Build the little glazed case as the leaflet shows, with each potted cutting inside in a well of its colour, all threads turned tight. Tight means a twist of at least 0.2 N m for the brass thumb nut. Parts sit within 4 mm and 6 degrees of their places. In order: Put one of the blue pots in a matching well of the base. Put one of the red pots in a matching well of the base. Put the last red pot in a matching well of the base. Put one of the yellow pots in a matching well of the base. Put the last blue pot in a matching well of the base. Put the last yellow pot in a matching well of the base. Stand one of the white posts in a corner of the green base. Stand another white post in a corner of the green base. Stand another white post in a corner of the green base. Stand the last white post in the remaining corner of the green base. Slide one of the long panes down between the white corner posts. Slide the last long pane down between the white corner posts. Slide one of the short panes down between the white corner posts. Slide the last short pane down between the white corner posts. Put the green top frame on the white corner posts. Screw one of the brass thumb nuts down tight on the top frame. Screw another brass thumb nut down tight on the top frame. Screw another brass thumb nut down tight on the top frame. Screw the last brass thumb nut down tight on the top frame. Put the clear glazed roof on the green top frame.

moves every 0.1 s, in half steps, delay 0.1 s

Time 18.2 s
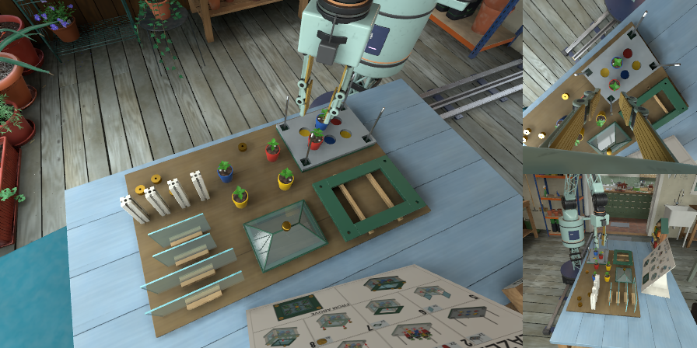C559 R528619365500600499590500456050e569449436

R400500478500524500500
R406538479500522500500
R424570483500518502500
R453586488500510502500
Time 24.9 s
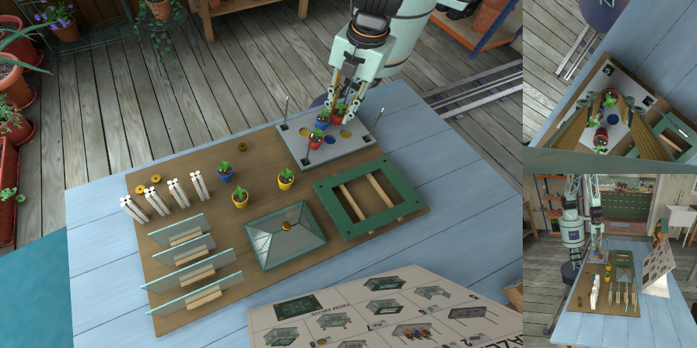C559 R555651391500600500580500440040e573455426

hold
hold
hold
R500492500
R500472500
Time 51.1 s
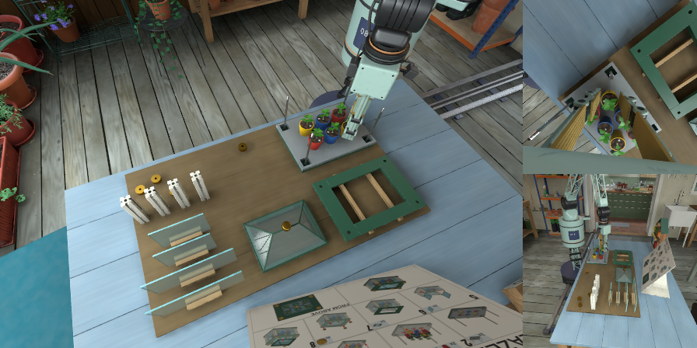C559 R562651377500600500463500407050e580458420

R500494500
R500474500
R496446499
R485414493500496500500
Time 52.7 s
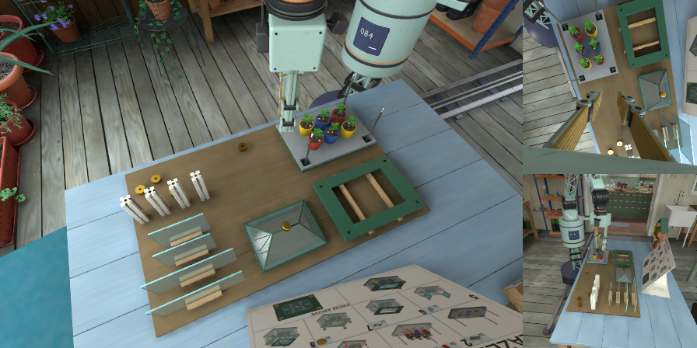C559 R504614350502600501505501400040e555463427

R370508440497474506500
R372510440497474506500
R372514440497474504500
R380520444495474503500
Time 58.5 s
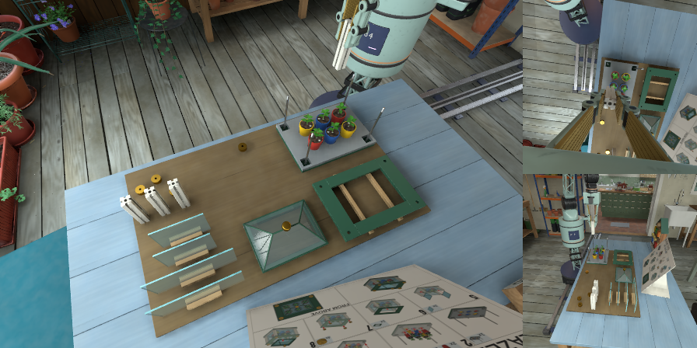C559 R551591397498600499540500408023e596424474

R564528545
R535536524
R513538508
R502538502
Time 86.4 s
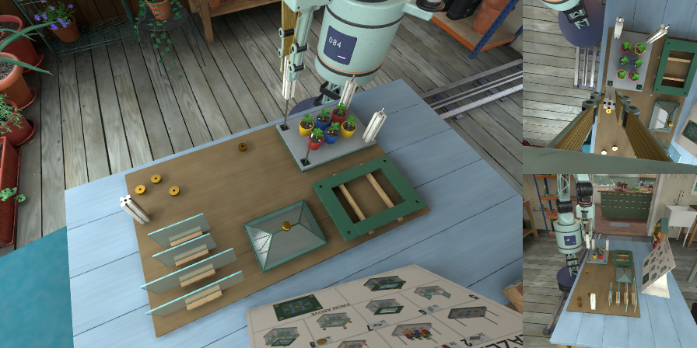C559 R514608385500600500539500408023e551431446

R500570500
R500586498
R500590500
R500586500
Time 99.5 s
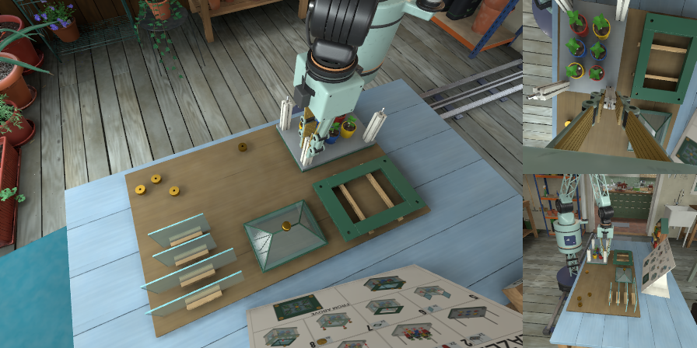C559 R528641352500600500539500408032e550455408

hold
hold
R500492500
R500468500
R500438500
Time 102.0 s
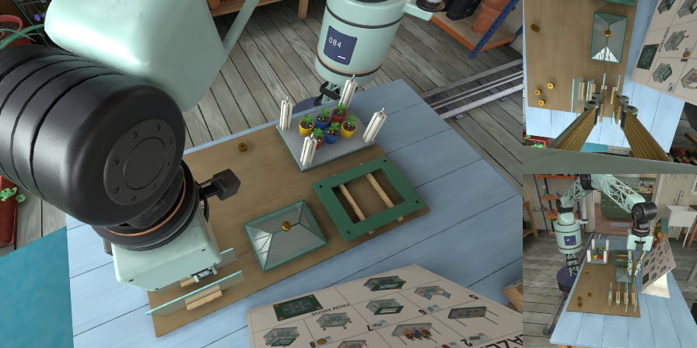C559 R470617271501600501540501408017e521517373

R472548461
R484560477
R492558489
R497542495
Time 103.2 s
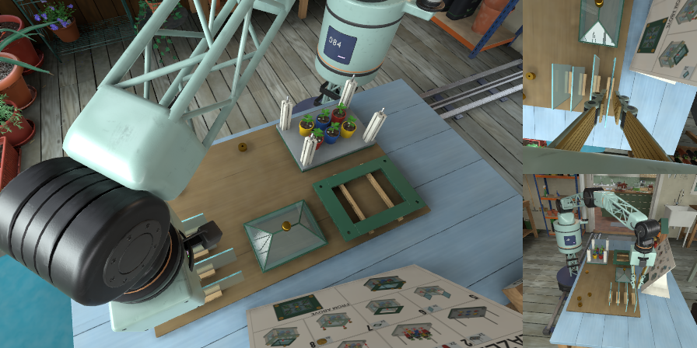C559 R464636264500600500540500408017e518535368

R500538500
R500528500
R500512498
hold
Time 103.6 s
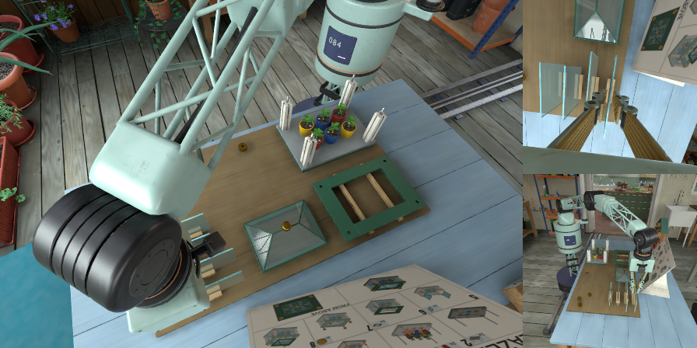C559 R464644264500600500540500408017e517538368

R500500500
R500500502500500500483
hold
R500500500
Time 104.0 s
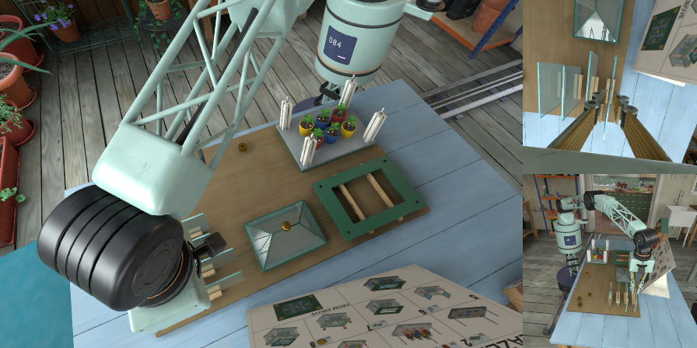C559 R465644264500600499540500408013e517537368

hold
hold
hold
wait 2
R500474500
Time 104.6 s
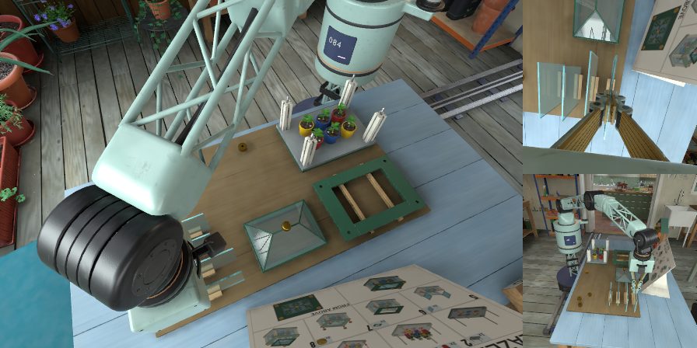C559 R465644264500600499540500408001e517537368

R500446502
R508408513
R514394525
R524402540
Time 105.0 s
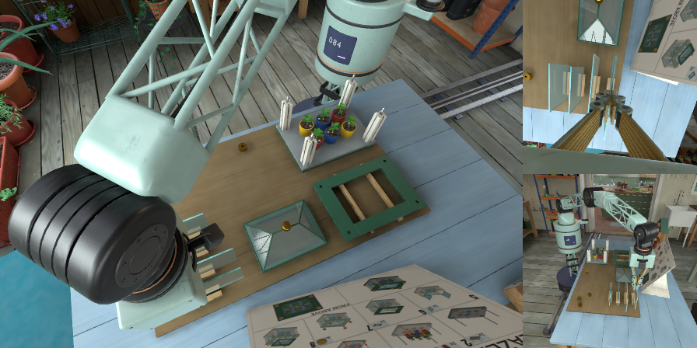C559 R465631265500600499540499408001e519524371

R530424552
R533442558
R538444565
R545452574
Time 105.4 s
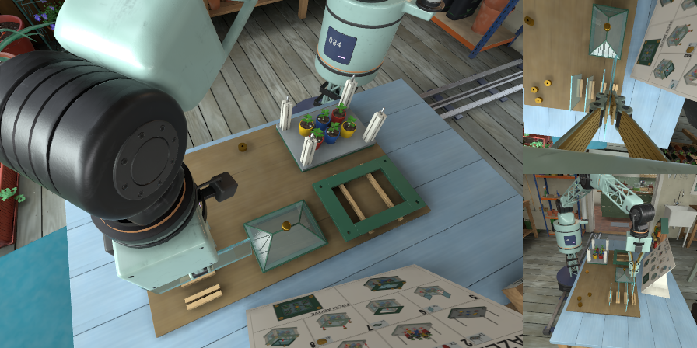C559 R471615276499600498540499408001e525498381

R549460583
R553464594
R558470603
R565476612
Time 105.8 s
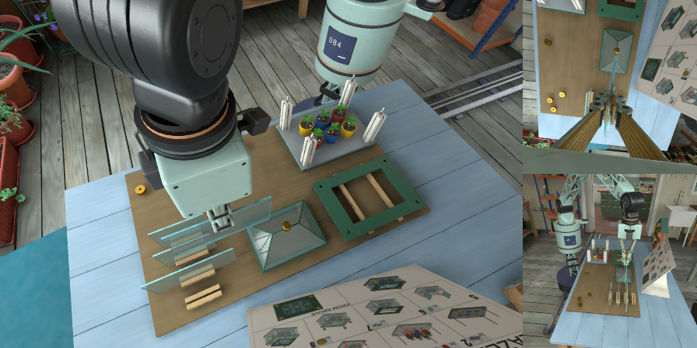C559 R482608295499600497540498408001e533473396

R566480614
R568482617
R568482619
R567484621
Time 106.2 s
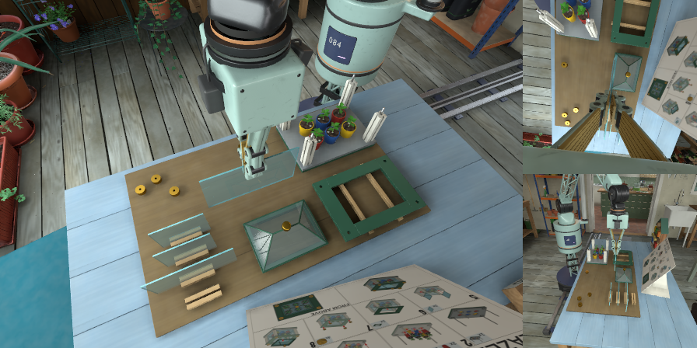C559 R496604319498600497540498408001e542453413

R568484619
R568486617
R568486617
R570486617
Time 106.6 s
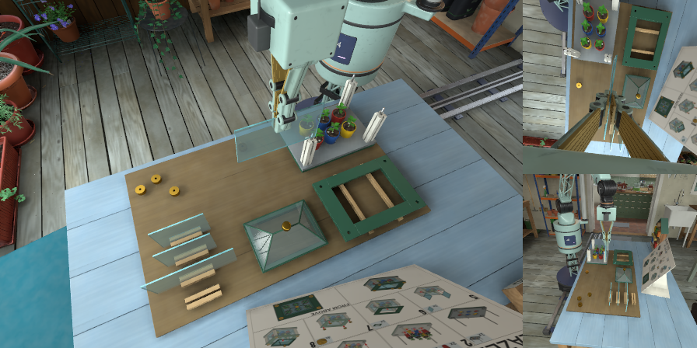C559 R510601344498600497540498408001e552439430

R568484617
R568486617
R568490619
R568496617
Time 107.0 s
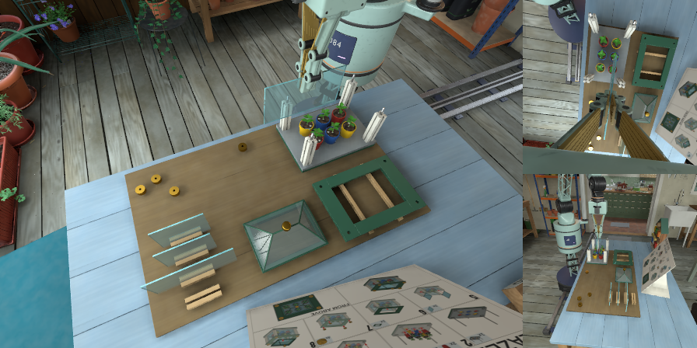C559 R524598369498600497539498408001e562428449

R565502612
R555510594
R543520572
R524530540
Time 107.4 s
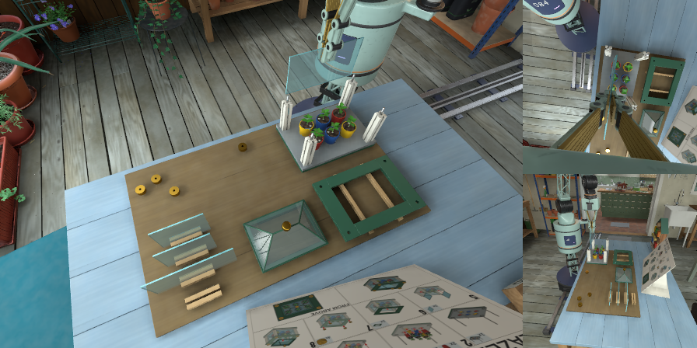C559 R537599391498600497539498408001e569422462

R508538515505502497500
R500538502
R498534498
R500518498
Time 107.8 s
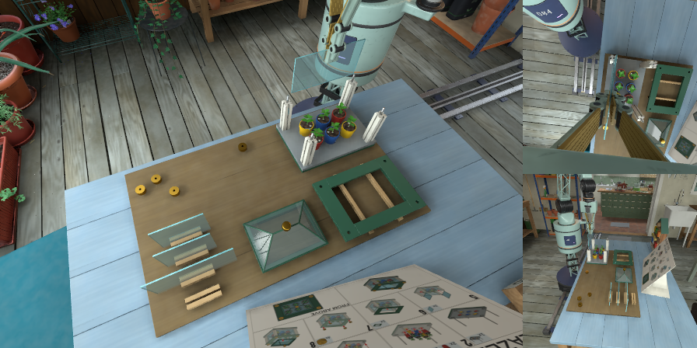C559 R539606395500600500539500408001e566425455

hold
hold
hold
hold
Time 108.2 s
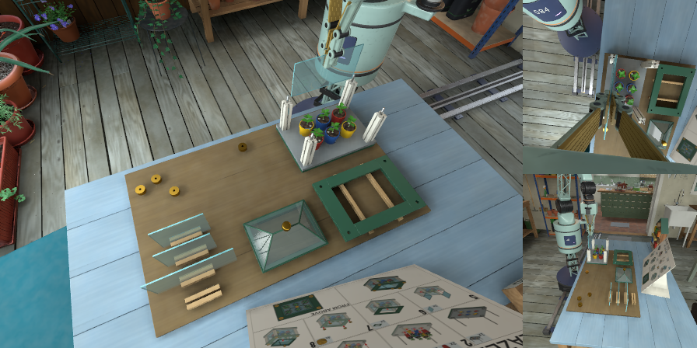C559 R539608395500600500539500408001e566425455

hold
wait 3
R500508500
R500516500
R498522500
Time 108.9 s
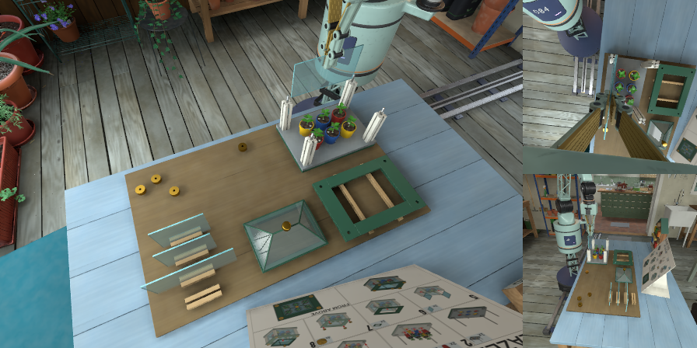C559 R539609395500600500539500408001e565425453

R500520500
R500522500
R500526500
R500548500
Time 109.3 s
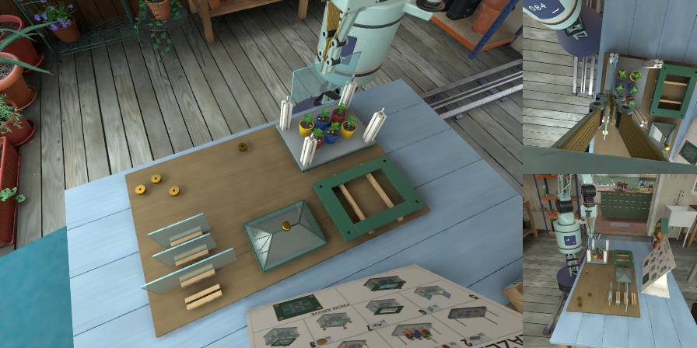C559 R539615395500600500539500408001e563428449

R500568500
R500582498
R500582500
R500566500
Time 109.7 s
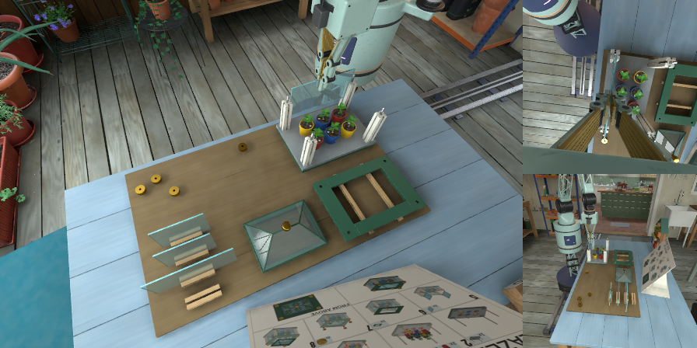C559 R539631395500600500539500408001e556436434

R500544500
R500526500
R500520500
R500510500
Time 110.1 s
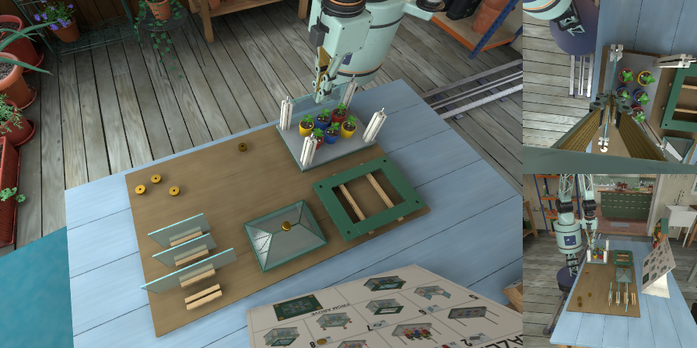C559 R539638395500600500539500408001e553441427

hold
hold
hold
hold
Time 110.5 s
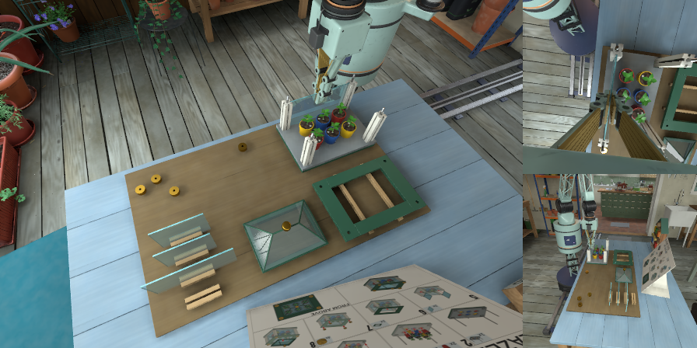C559 R539638395500600500539500408001e553441426

hold
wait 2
R500500500500500500510
hold
hold
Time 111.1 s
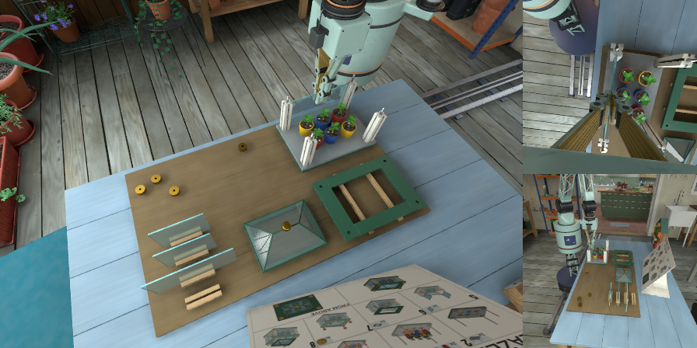C559 R539638395500600500539500408003e553441426

hold
R500498500
R500480500
R500456500
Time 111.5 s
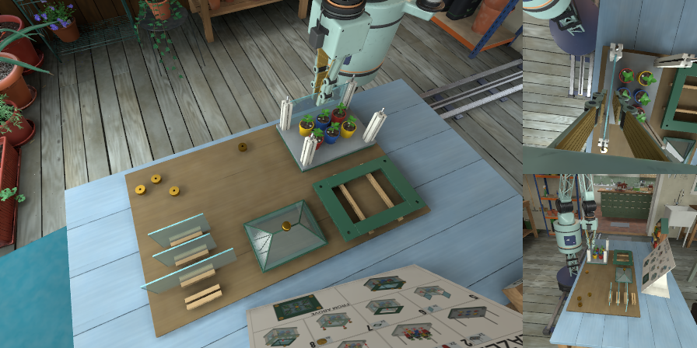C559 R539637395500600500539500408016e553440428

R494426489
R482406475
R464410447
R448428424
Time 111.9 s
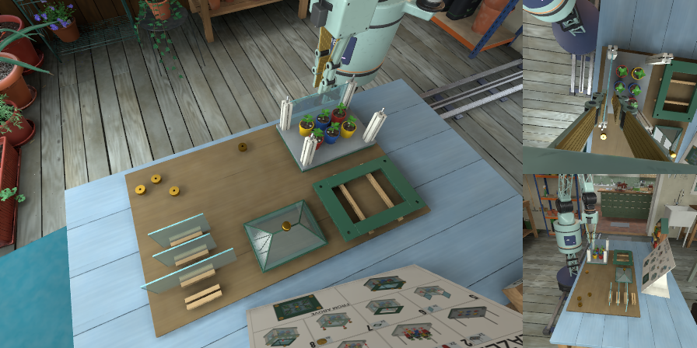C559 R535619390500600499539499408016e559431441

R433458402
R426482393500500500503
R423498386
R422504384
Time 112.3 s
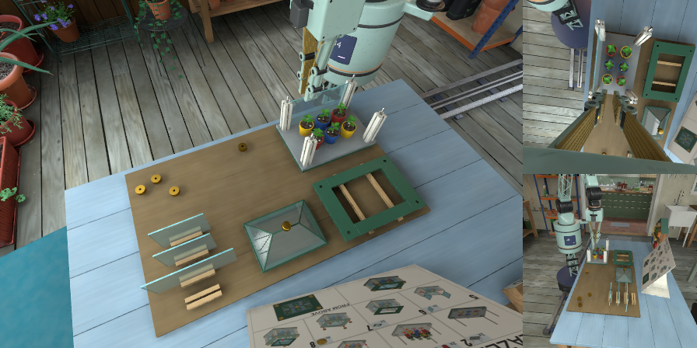C559 R521614368501600501539500408019e553437434

R421504386
R421506386
R421508386
R423508388
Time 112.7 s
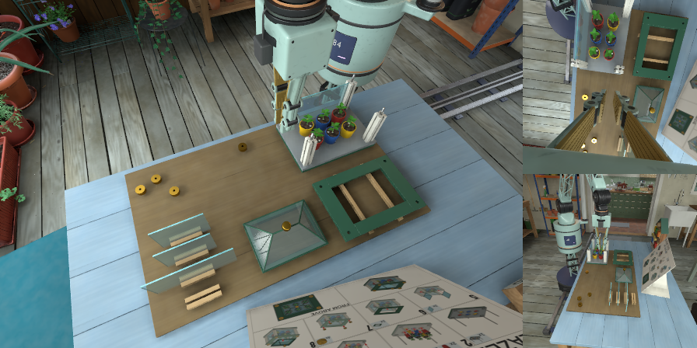C559 R505614344501600501539501408019e543448419

R423506386
R422506384495498503500
R421508386
R421508388495500503500
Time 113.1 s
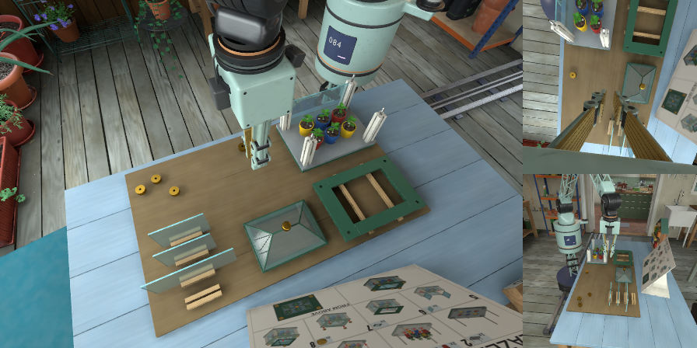C559 R490615321502600502540501408019e534463405

R421506386
R421508386
R423510388
R426512393
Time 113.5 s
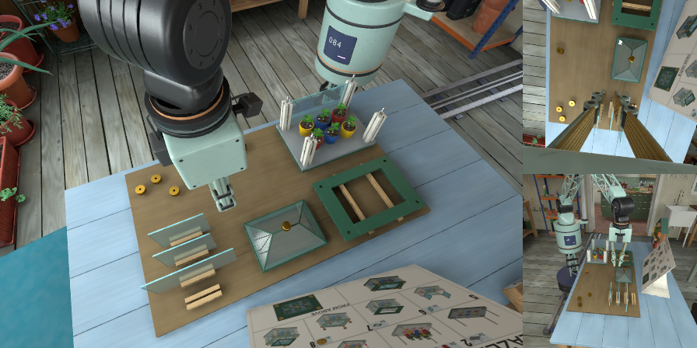C559 R474616297502600502540501408019e525484391

R433516402
R441526413
R449534427
R464546447
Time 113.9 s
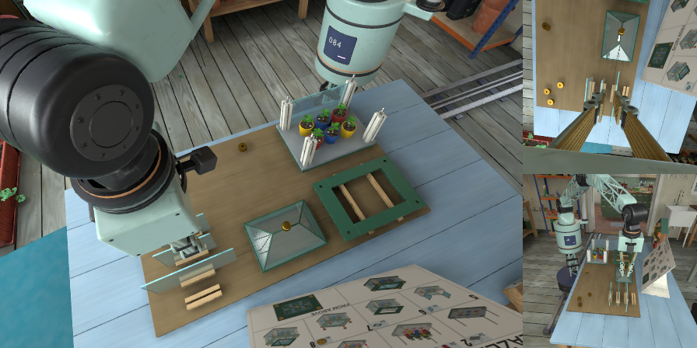C559 R462619279501600502540501408019e517509379

R481554470
R492552487
R497542493
R498524498
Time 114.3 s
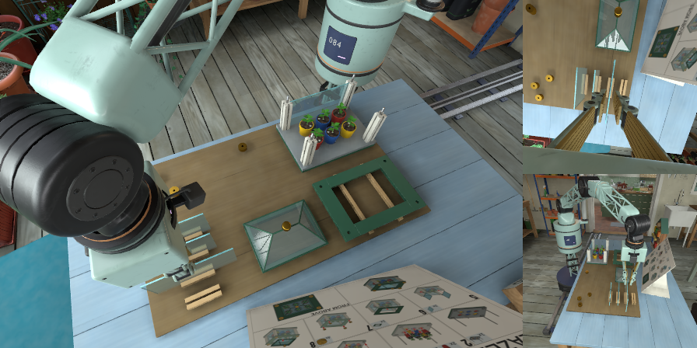C559 R460630275501600501540500408019e515519376

hold
hold
hold
R498522498
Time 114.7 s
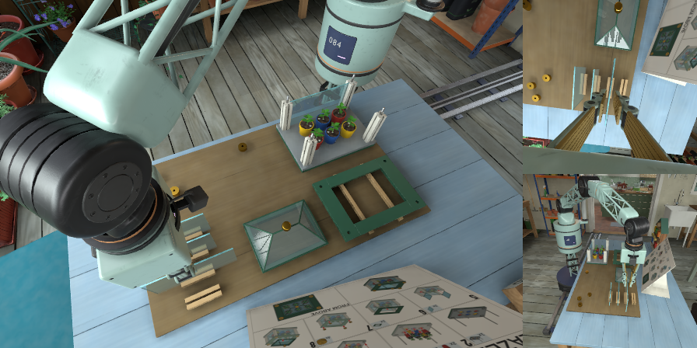C559 R460631275500600500540500408019e515518376

R496544497
R496556497
R498548500
R500536500
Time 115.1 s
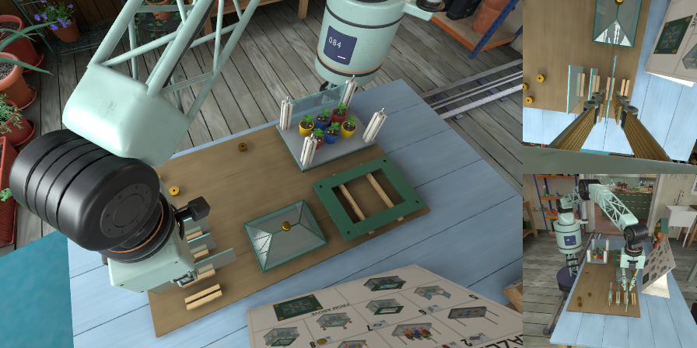C559 R459640275500600500540500408019e514523374

R500528500
R500514500
R500506500
hold
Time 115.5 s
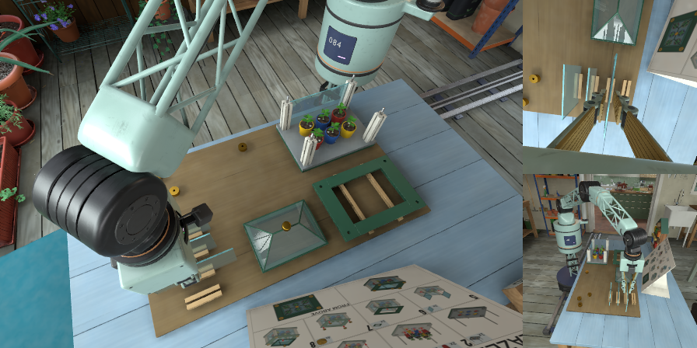C559 R459644275500600500540500408019e514524374

R500500500500500500481
hold
hold
hold
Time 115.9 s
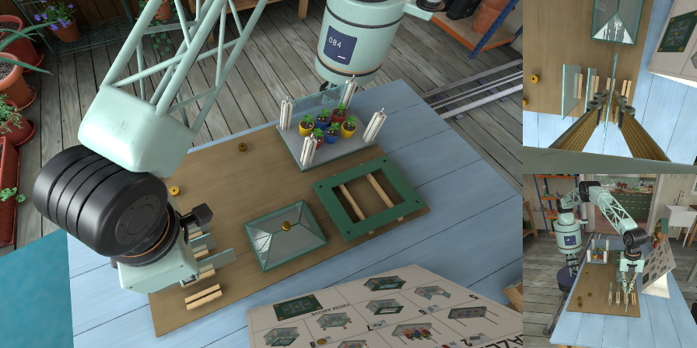C559 R459644275500600500540500408002e514524374

hold
hold
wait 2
R500476500
R502446500
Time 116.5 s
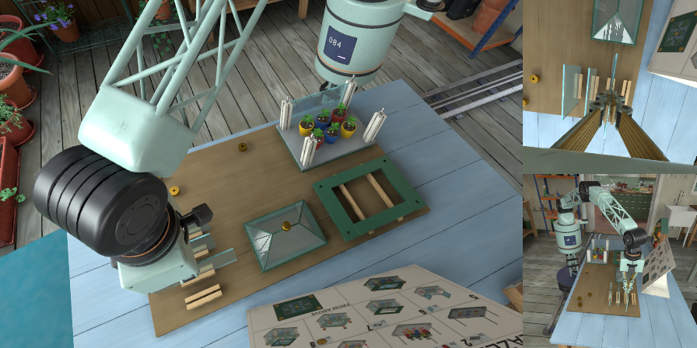C559 R459643275500600500540500408001e514524374

R505406505
R512384512
R526376525
R541380537
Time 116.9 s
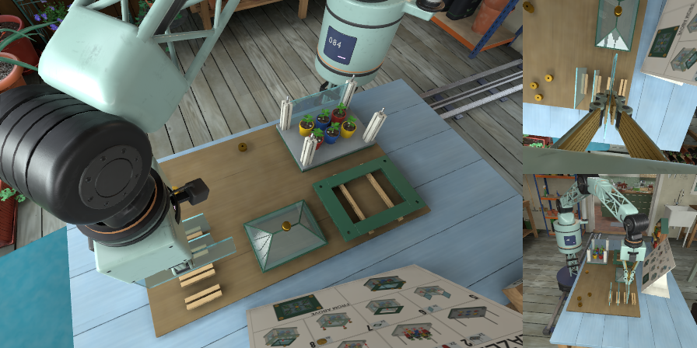C559 R462621277500600499540499408001e518508379

R556398552
R565416561
R574436569
R581448574
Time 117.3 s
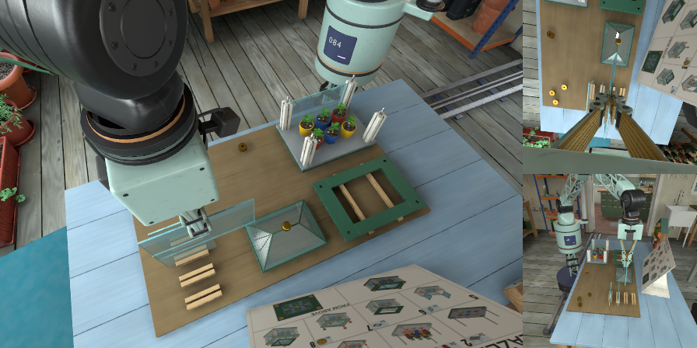C559 R475602290499600498540498408001e528482391

R588462581
R595474587
R600484592
R600490593
